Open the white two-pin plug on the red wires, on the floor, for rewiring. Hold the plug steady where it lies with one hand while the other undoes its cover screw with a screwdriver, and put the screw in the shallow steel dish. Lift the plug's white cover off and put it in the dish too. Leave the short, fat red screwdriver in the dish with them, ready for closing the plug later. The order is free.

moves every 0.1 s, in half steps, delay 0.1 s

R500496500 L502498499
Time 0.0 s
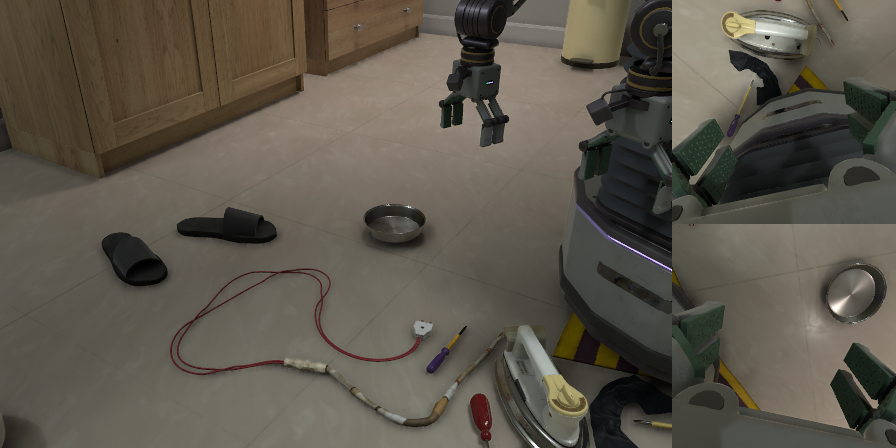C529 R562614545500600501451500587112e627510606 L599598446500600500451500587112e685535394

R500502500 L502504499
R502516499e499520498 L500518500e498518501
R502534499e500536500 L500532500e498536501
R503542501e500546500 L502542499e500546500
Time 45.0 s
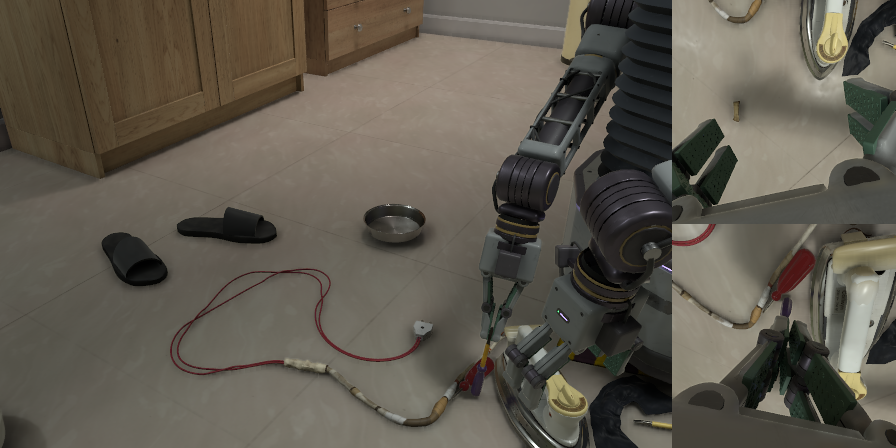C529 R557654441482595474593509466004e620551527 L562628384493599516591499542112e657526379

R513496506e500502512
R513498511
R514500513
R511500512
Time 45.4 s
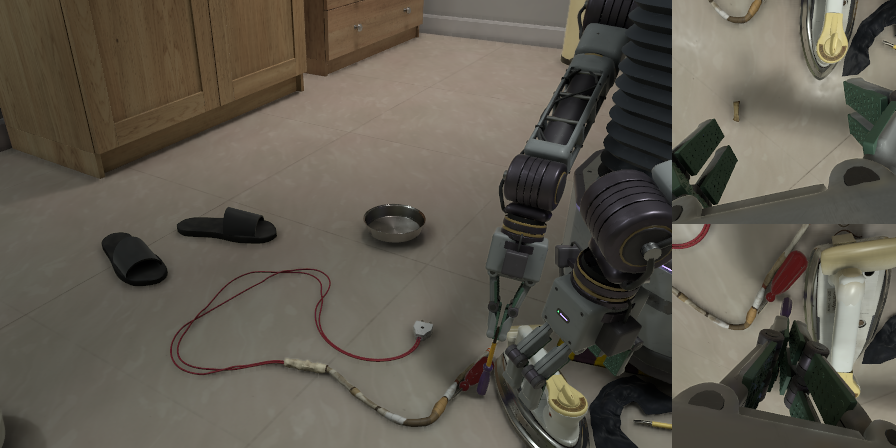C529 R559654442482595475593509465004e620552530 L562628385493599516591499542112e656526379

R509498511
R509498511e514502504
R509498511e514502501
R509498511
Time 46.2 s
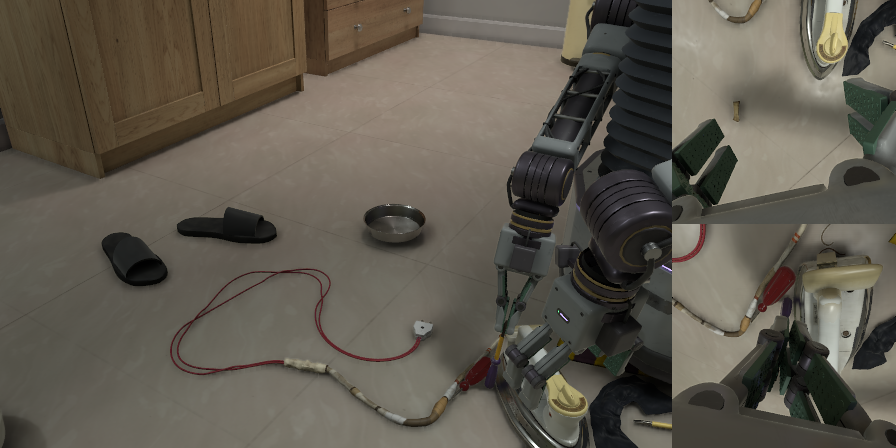C529 R563655447481595475593509465004e625553533 L562628384493599516591499542112e656526379

R501496502
hold
hold
R497496502500498500500
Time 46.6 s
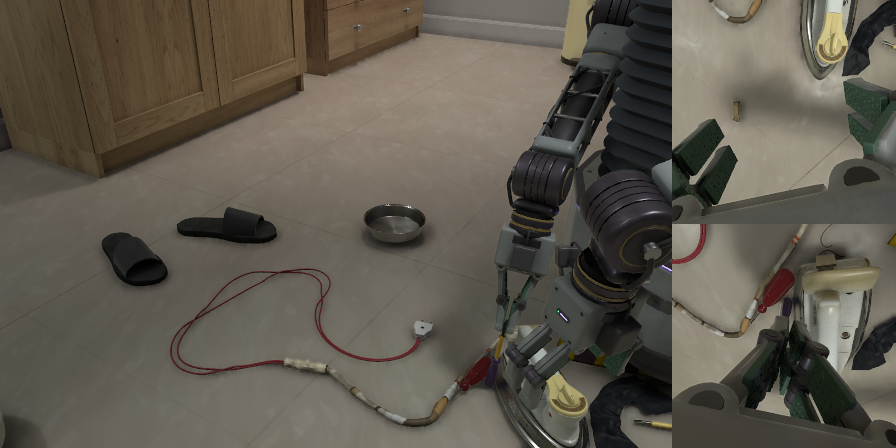C529 R563655447481595475593509465004e625553534 L562628385493599516591499542112e656526379

R493496504e502500492
R493492504e503502494
R496490505e502502499
R494490506e503502498
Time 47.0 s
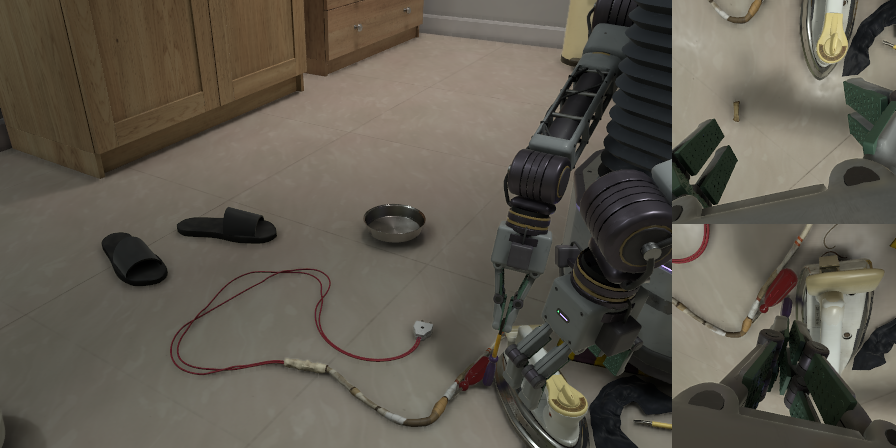C529 R562654448482595475593509465004e626553533 L562628385493598516591499542112e656526379

R496490505e507500496
R498488504e505500497
R496488505e502500499
R495490503e502502496
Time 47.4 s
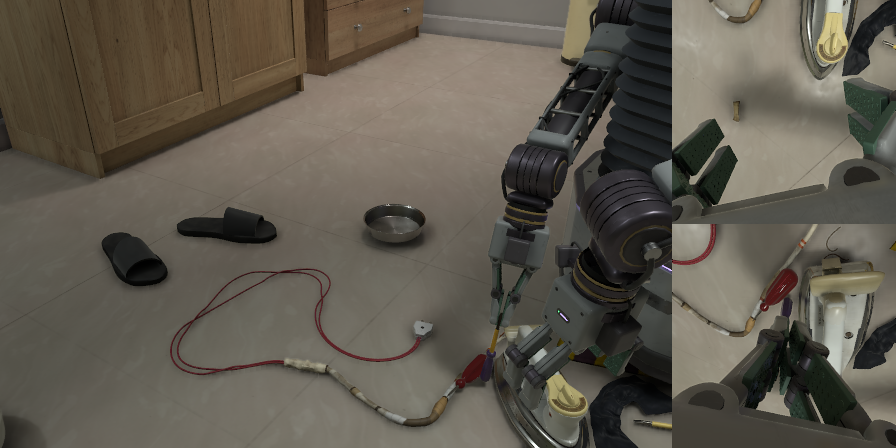C529 R561653449482595474593508465004e627553534 L562628384493599516591499542112e656526379

R493492504e505502493
R492494507e501500495
R492494507e499500498
R492494507e501500497
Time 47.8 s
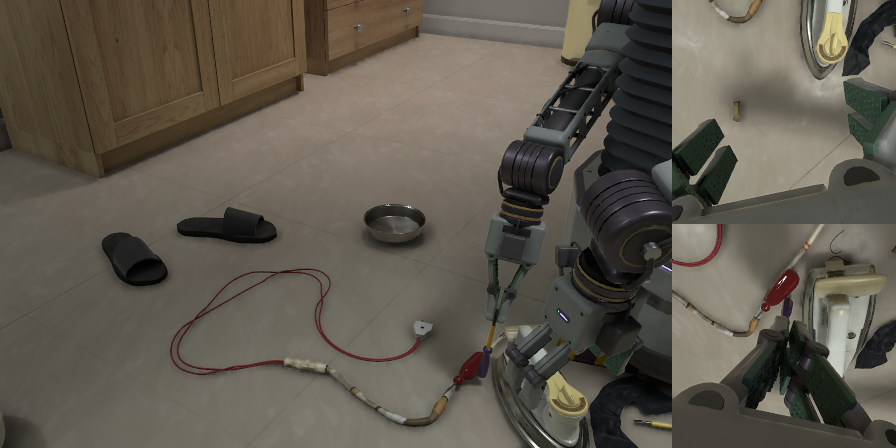C529 R559651450482595475593508465004e628553534 L562628384493599516591499542112e656526379

R492496507e503500494
R493498508e501500495
R493498508e498500497
R493498508e500500496
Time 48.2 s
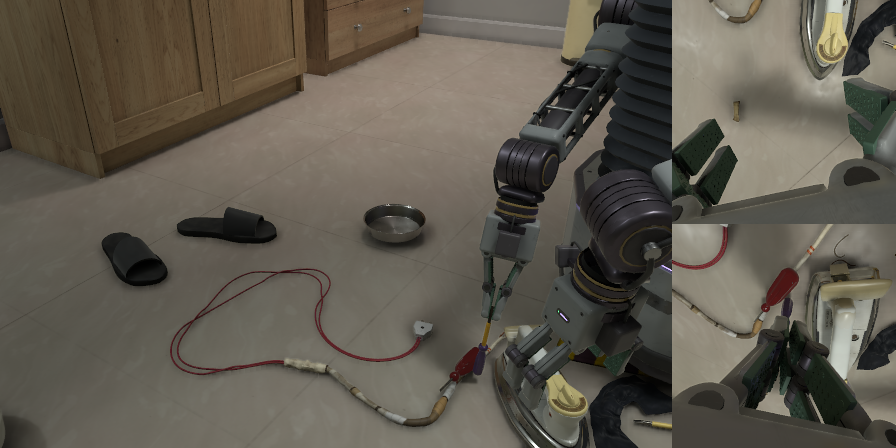C529 R558651451482595474593508465004e629553533 L562628384493599516591499542112e656526379

R492498507e502500492
Re502500492
hold
hold
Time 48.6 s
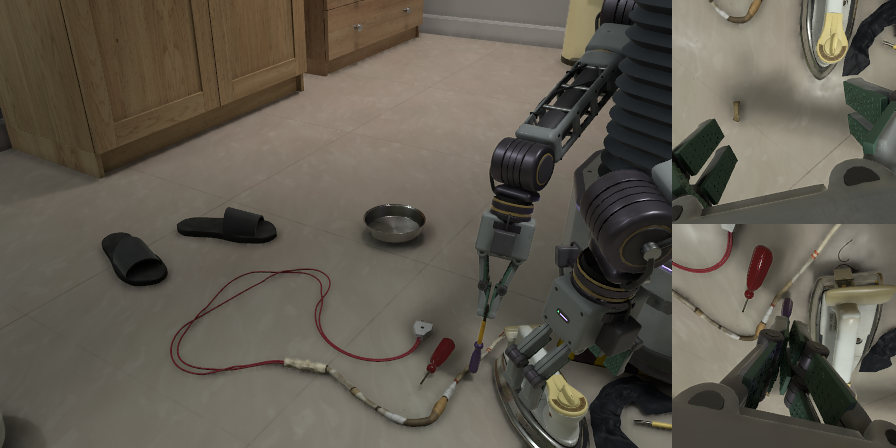C529 R556651452482595475593509466004e629553533 L562628385493599516591499542112e656526379

hold
hold
hold
hold
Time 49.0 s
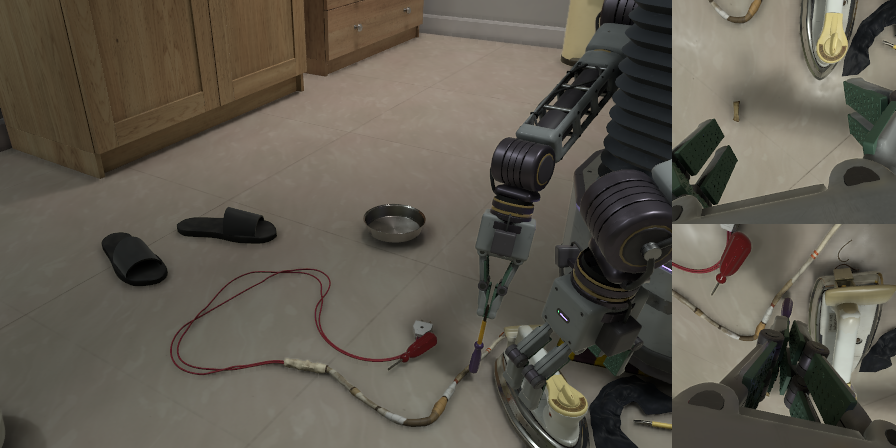C529 R557651452482595475593509465004e629553532 L562628384493599516591499542112e656526379

hold
hold
hold
hold
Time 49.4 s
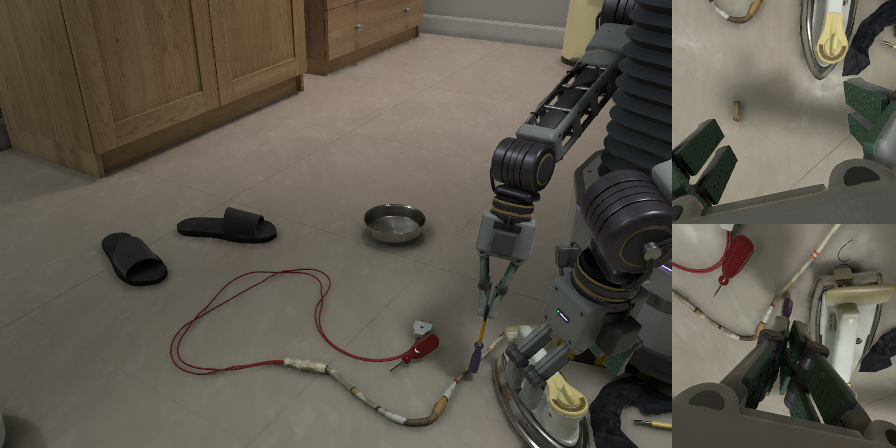C529 R557651452482595475593509465004e629553532 L562628385493599516591499542112e656526379

R495494503
R489490509497500499500
R478482515495502499500
R471478519495504499500
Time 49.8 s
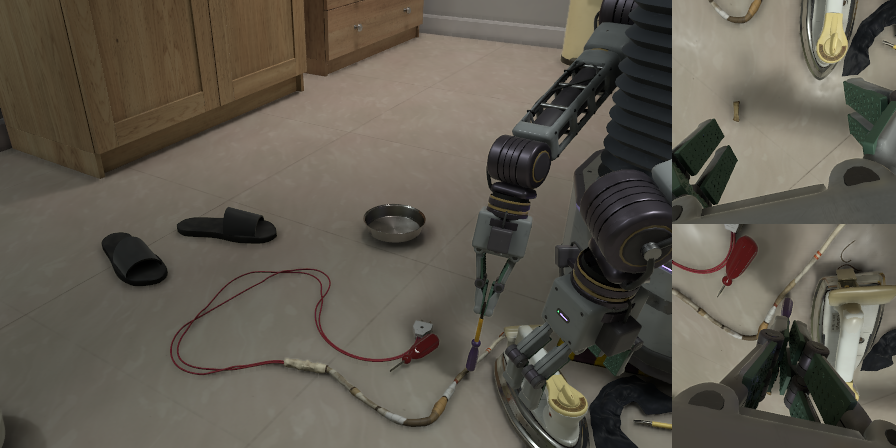C529 R555650453482595474593508465004e629553533 L562628385493599516591499542112e656526379

R465478520495504499500
R465480523493504500500
R462484522491504501500
R460490523491506501500
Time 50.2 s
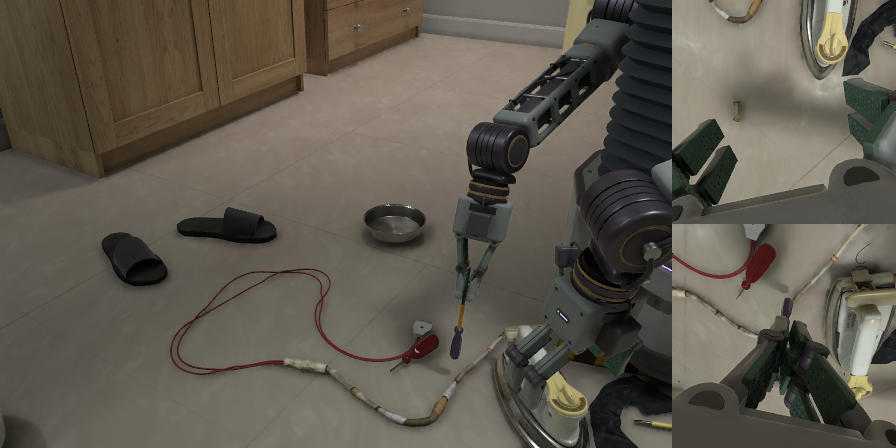C529 R547646458482594469592505462004e627553536 L562628385493599516591499542112e656526379

R458496524491508501500
R458500524492510502500
R460502523492510502500
R464502521492508502500e477498508
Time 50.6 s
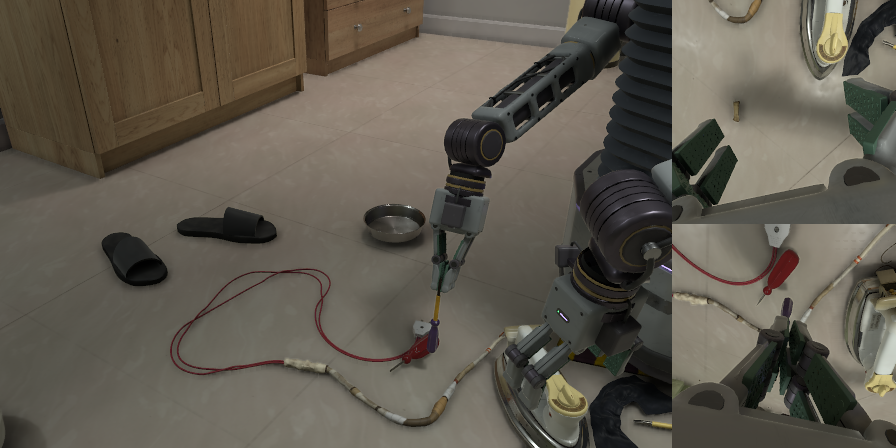C529 R540646462480592465590503457004e624553538 L562628385493599516591499542112e656526379

R472500516494506501500
R483498510496504500500
R491496505
hold
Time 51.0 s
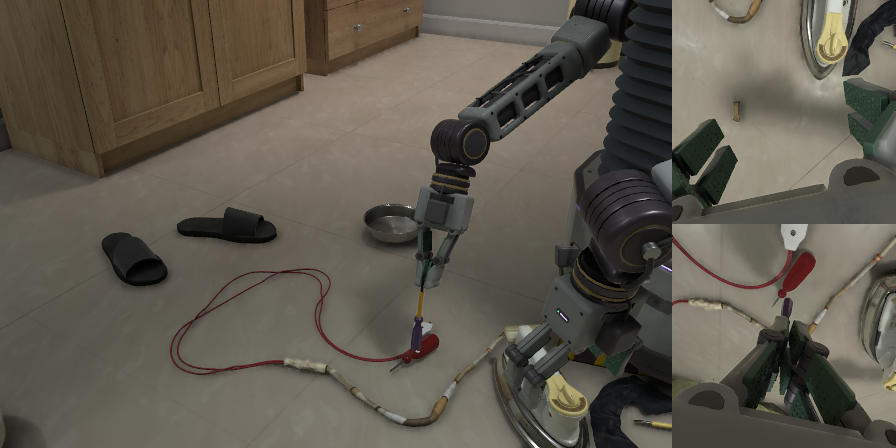C529 R533647466478590462588502452004e621552540 L562628385493599516591499542112e657526379

R500498500
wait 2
R496502500
R492508502
R494512501498500501500
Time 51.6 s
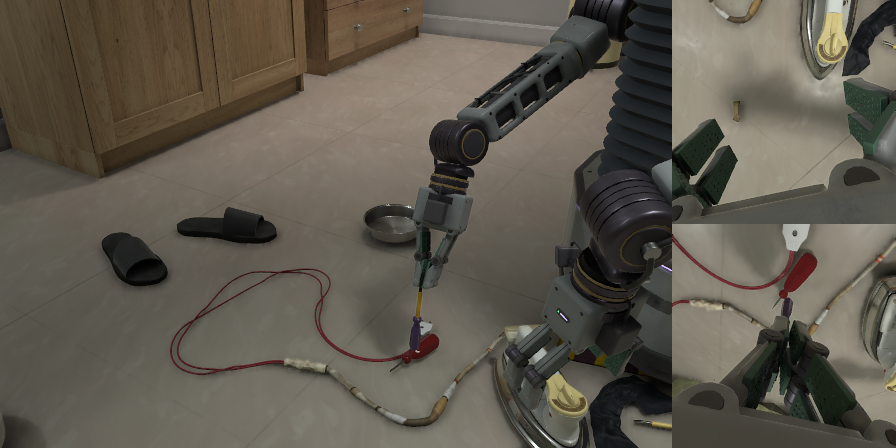C529 R533647466478590462588502452004e620552539 L562628385493599516591499542112e657526379

R497514502
R503512505
R507506508
R513502511
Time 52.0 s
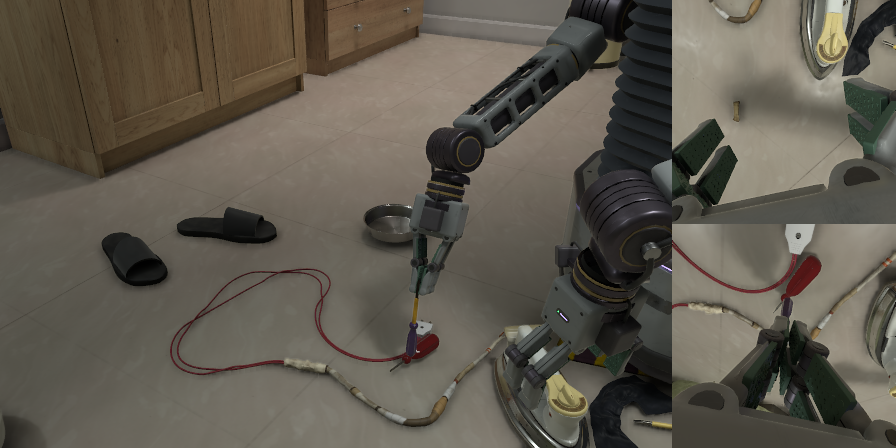C529 R532651466477589461588502452004e618552538 L562628385493599516591499542112e657526379

R515498514
R519498517
R518498515
R519498517
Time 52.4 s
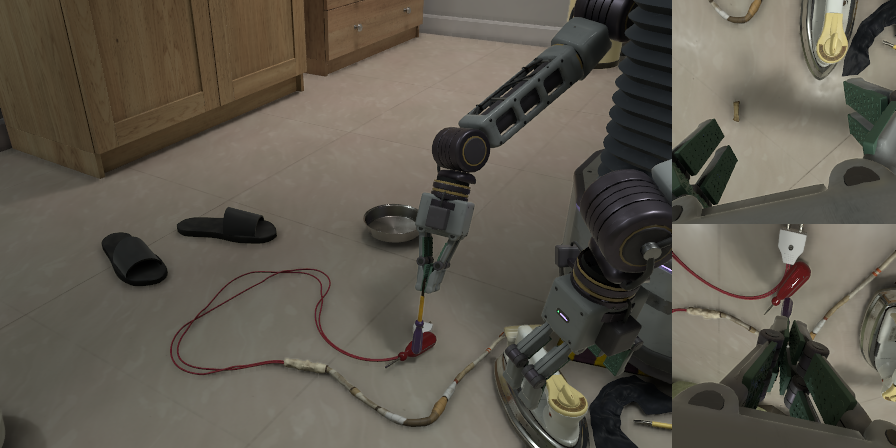C529 R534651469477589461588502452004e622552541 L562628385493599516591499542112e657526379

R516498516
R518498515
R518498515
R519496517
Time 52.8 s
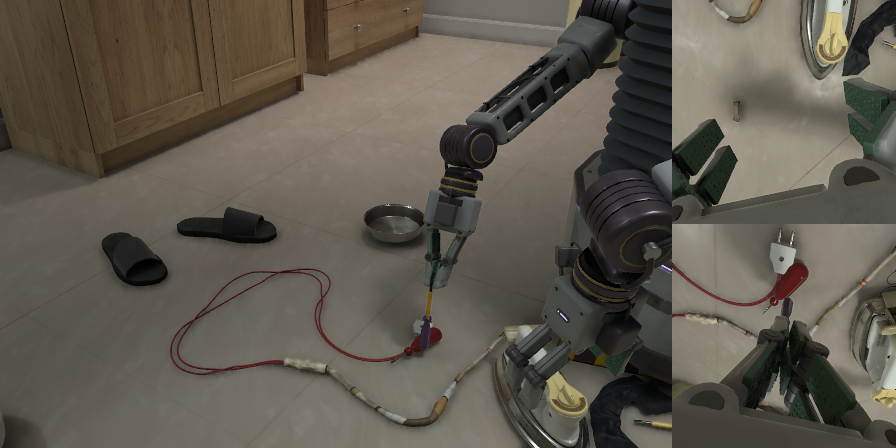C529 R539652473477589461588502452004e625553544 L562628385493599516591499542112e656526379

R518496515
R514498513
R512498509e502498512
R506496506e499498510
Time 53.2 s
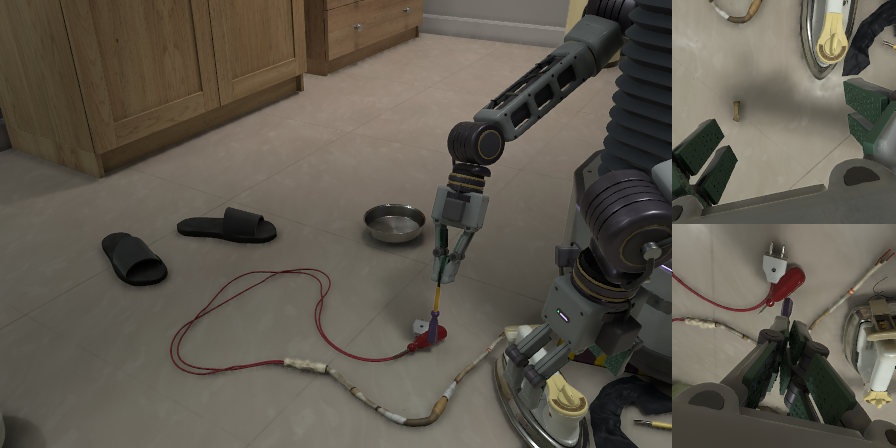C529 R542652476477589461588502452004e629553547 L562628385493599516591499542112e656526379

hold
hold
hold
R502490499
R501482497
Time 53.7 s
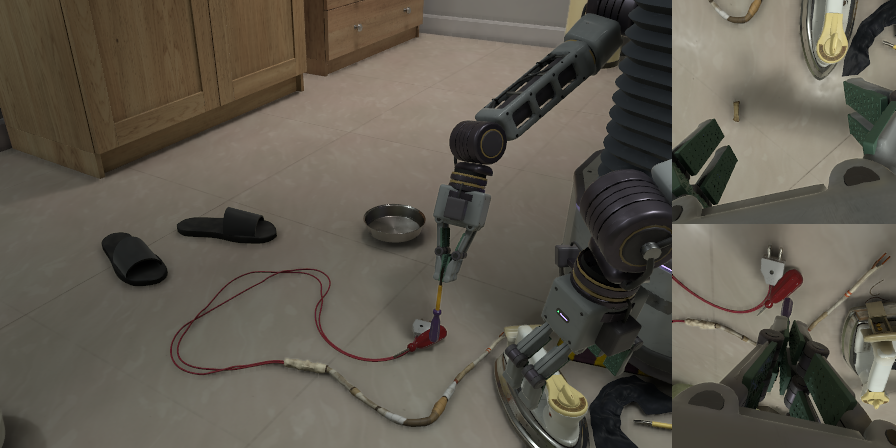C529 R543651477477589461588502452004e629553548 L562628385493599516591499542112e656526379

R497478495
R490478494
R476484495
R466492497
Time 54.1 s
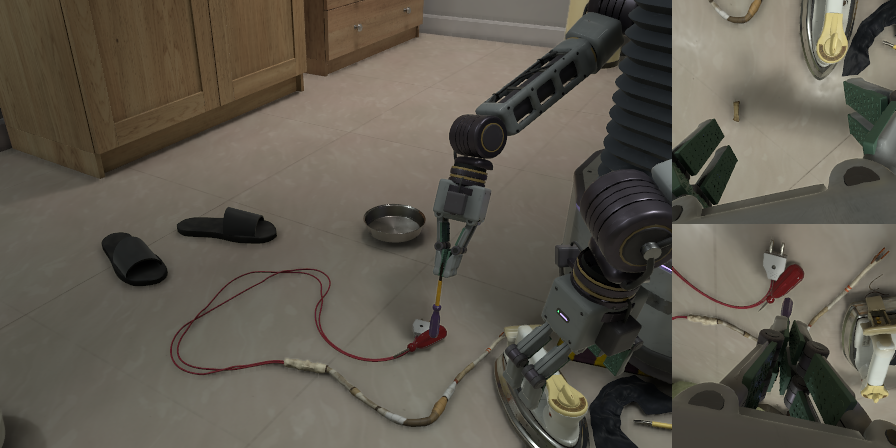C529 R542648476477589461588502452004e630553549 L562628385493599516591499542112e656526379

R468500496502500499500
R473504497
R486508499
R497510502
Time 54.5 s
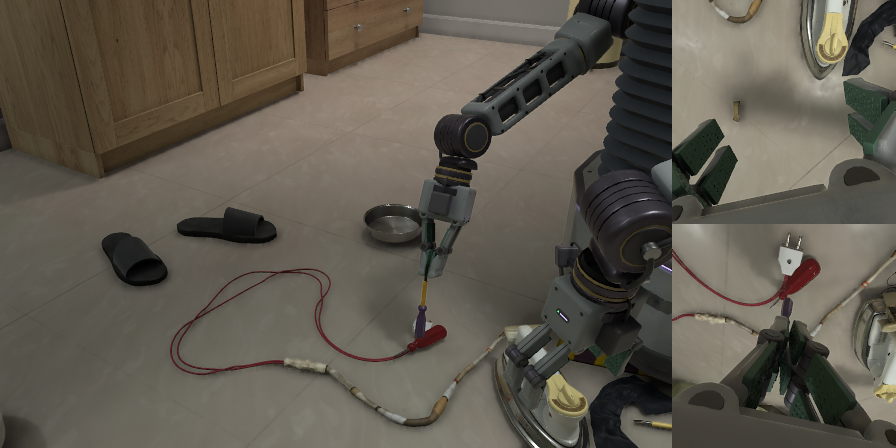C529 R535648475478590462588502452004e624552546 L562628385493599516591499542112e656526379

hold
hold
hold
R502500499
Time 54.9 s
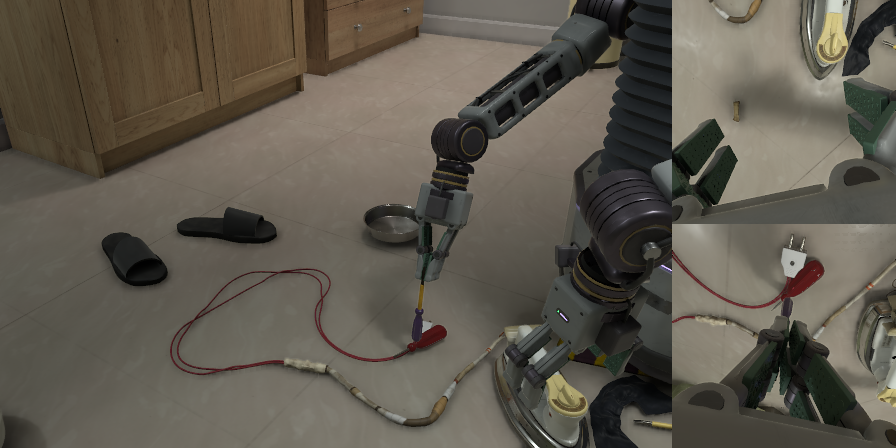C529 R535650475478590462588502452004e623552545 L562628385493599516591499542112e656526379

R500502500
R500502500
R500502500
R502502499
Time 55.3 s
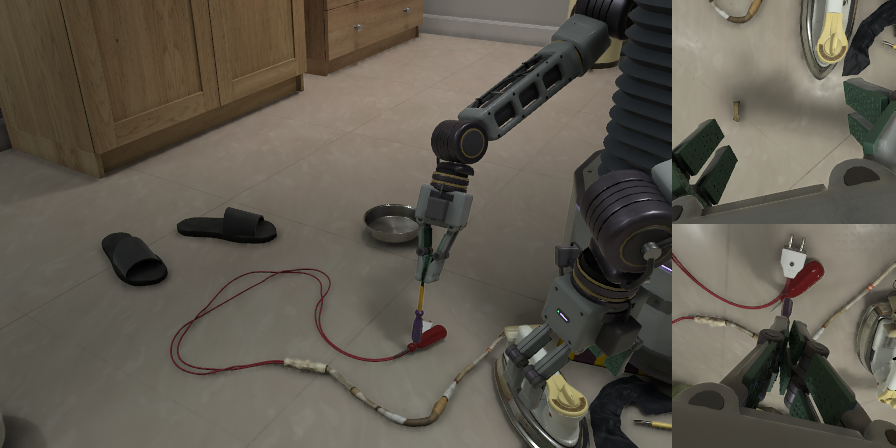C529 R535651475478590462588502452004e623552544 L562628385493599516591499542112e656526379

R502504499
R500504500
R500504500
R500496500
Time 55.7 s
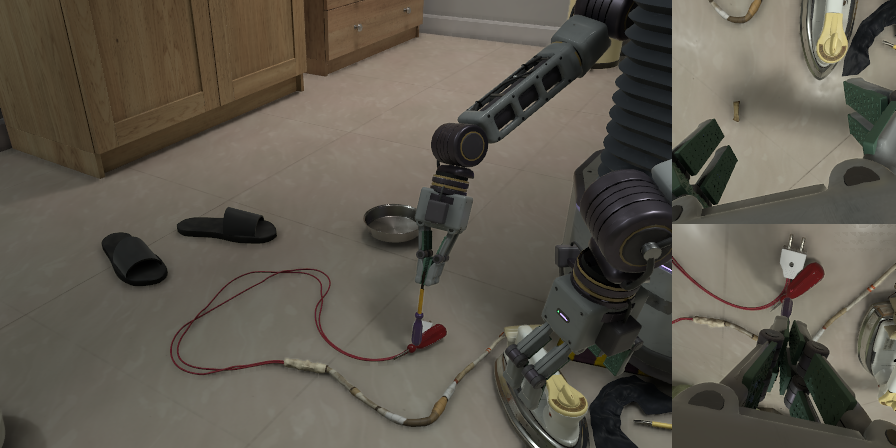C529 R535652475477590462588502452004e622552544 L562628385493599516591499542112e656526379

R501496502
hold
hold
hold
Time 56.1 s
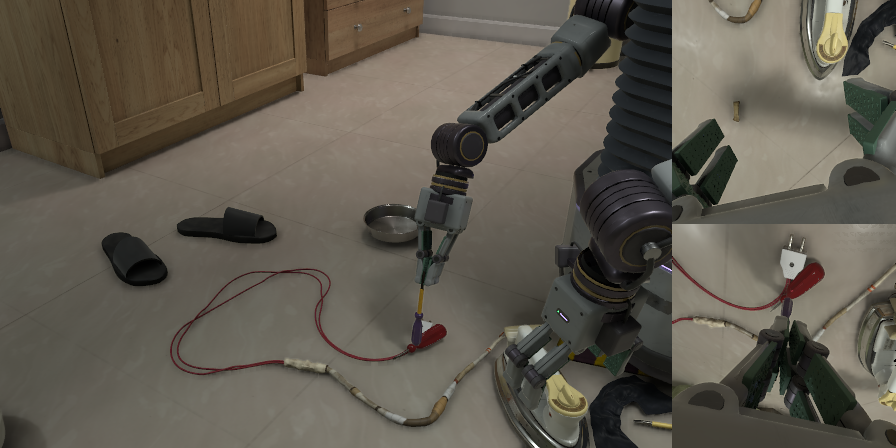C529 R535652475478590462588502452004e622552544 L562628385493599516591499542112e656526379

hold
R506498503
R510498506
R512498509
R512496509
R512496509
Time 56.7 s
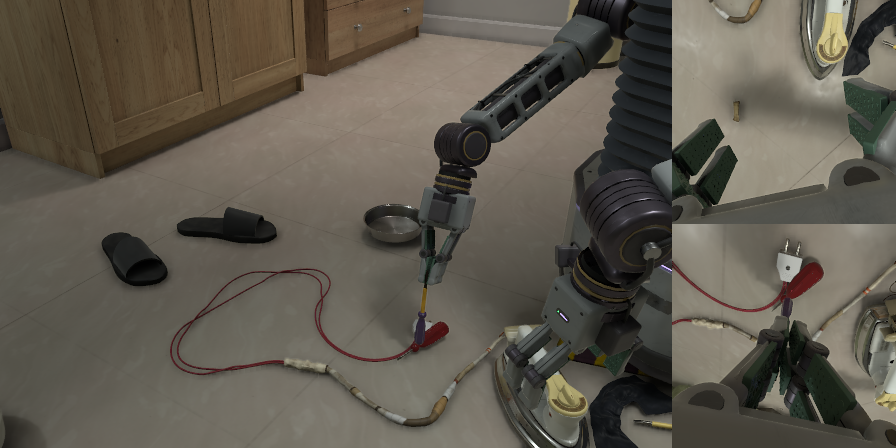C529 R537652476478590462588502452004e624552545 L562628385493599516591499542112e656526379

R514498508
R514498508
R512496509
R513498511
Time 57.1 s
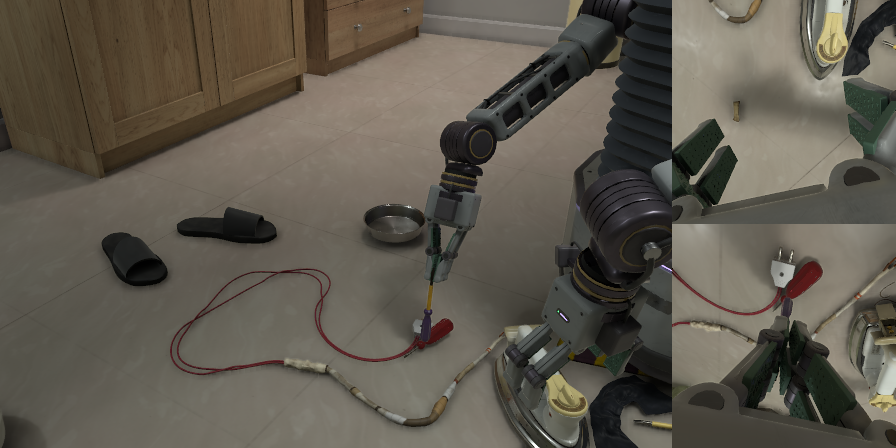C529 R539652478478590462588502452004e627553547 L562628385493599516591499542112e656526379

R515498510
R514498508499500503500
R514498508
R514498508
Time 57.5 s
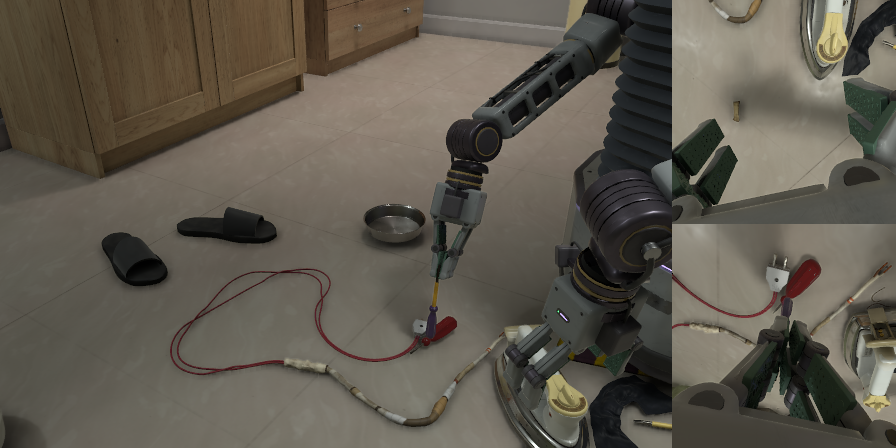C529 R542652480477590462588502452004e630553549 L562628385493599516591499542112e656526379

R508496507
R506498506
hold
hold
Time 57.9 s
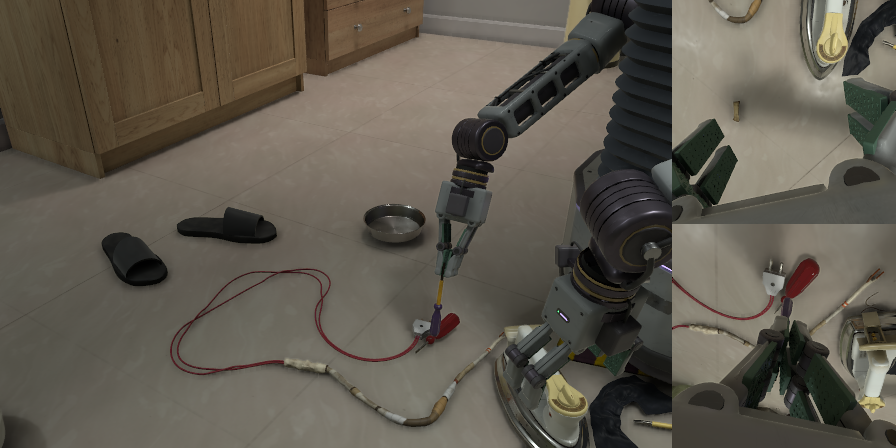C529 R544652481476589462588503452004e632553550 L562628385493599516591499542112e656526379

hold
R505498504
R510498510
R512498514
R512496514
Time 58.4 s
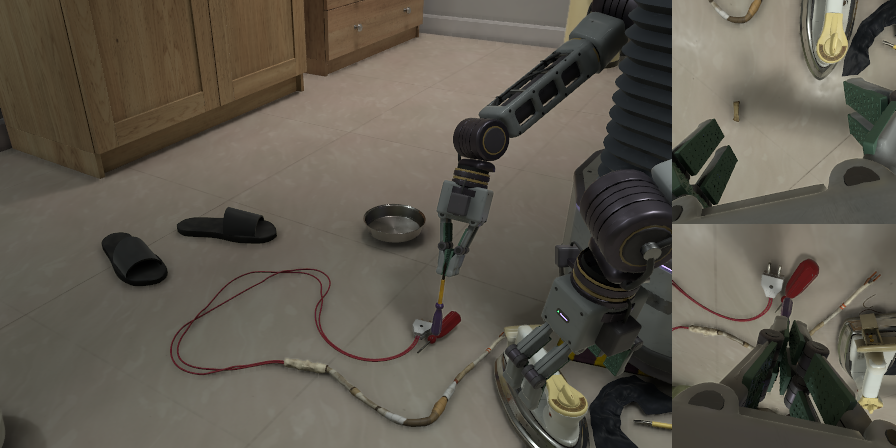C529 R545652482477589462588503452004e633552551 L562628385493599516591499542112e656526379

R513496515
R514498517499500498500
R514498517
R514498517e505496518
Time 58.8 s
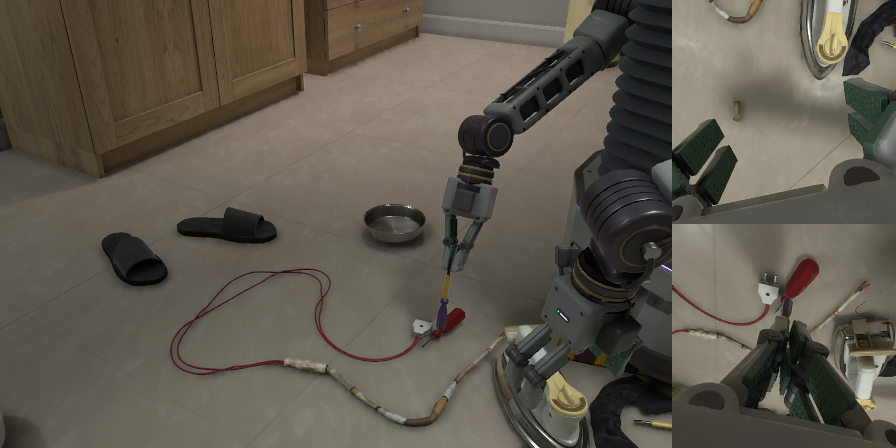C529 R547652485476589462588503452004e636552554 L562628385493599516591499542112e656526379

R513498515
R513498515
R513498515
R513496515
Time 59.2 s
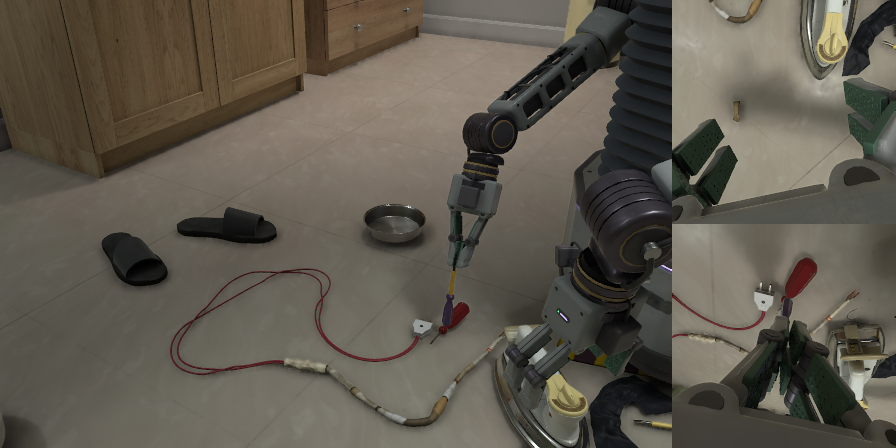C529 R551652489477589462588502452004e638551558 L562628385493599516591499542112e656526379

R513498515
R514498517
R512498516
R512498516502500499500
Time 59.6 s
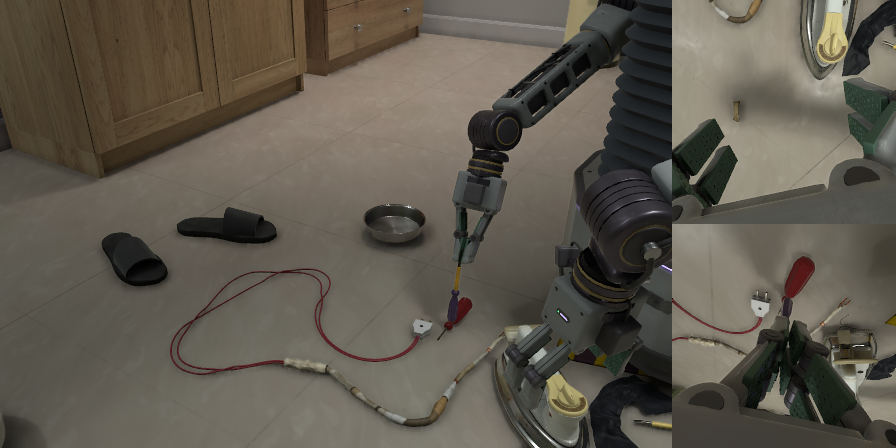C529 R554652492477589461588502452004e641550560 L562628385493599516591499542112e656526379

R512498516
R510496513
R507498508
hold
